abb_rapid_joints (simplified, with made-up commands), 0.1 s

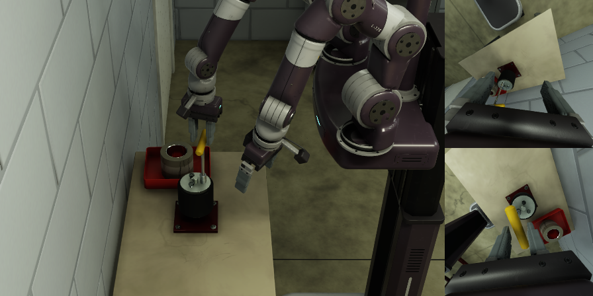R joints -28 43 6 98 -1 32 137, 440 10 289, 1 0 -100, 95 -32 1, 34. L joints 16 -13 53 120 50 19 -101, 311 202 326, 18 -22 -96, 61 79 -6, 94. Torso joints 909. Base. Camera 385 1450 1367, 0 -79 -61, -100 0 0
T_ROB_R: MoveAbsJ [-27.8,43.5,6.1,98.4,-0.5,31.6,136.6], v10, fine, tool0;
T_ROB_R: g_MoveTo 33.9;
T_ROB_L: MoveAbsJ [16.0,-12.7,53.3,120.0,50.3,19.4,-100.7], v10, fine, tool0;
T_ROB_L: g_MoveTo 94.0;
Set_torso [909.3];
Set_base [0.0,0.0,0.0];

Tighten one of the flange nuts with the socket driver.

T_ROB_R: MoveAbsJ [-25.7,43.1,4.9,96.8,0.0,35.5,134.1], v150, fine, tool0;
T_ROB_L: MoveAbsJ [15.9,-12.5,53.2,119.9,50.2,19.4,-100.6], v10, fine, tool0;
Set_base [0.0,-0.1,0.0];
